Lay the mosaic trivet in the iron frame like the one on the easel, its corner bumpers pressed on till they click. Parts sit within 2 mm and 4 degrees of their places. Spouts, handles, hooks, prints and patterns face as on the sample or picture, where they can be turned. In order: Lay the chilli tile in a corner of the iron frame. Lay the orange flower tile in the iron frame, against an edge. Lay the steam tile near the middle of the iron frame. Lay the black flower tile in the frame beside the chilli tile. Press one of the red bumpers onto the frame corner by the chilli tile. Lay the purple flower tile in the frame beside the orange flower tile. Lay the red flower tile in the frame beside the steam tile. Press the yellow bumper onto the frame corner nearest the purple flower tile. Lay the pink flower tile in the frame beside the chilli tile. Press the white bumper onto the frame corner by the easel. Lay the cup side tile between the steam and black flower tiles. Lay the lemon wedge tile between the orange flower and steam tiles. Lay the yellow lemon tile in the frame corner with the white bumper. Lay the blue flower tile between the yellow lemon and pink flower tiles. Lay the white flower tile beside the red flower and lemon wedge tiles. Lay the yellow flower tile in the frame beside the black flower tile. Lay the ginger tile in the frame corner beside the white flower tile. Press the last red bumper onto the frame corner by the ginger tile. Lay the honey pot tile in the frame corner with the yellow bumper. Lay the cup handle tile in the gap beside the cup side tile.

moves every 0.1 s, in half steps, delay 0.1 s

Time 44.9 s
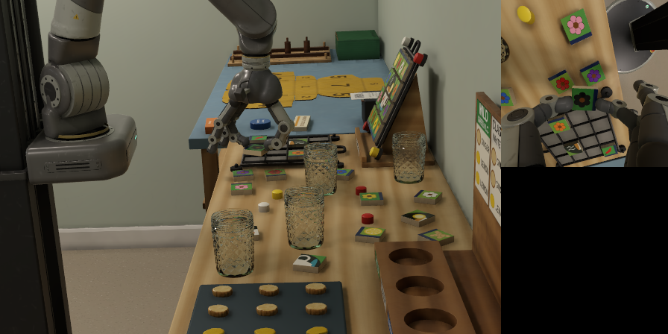C517 R498626697495600501407495537035t500469659i530595676m500528660r470595676e428493675

R504500609500472500500
R503500610503472501500
R499502607503474501500
R498508604503476501500
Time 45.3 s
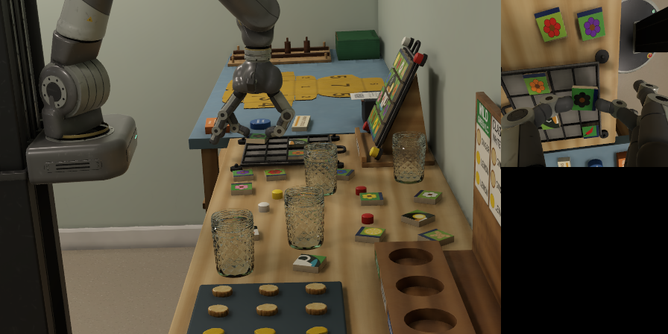C517 R498626721494600500402495516035t500469659i530595676m500528660r470595676e437496678

R495518583503482501500
R497526547502488499500
R499522518
R500510504
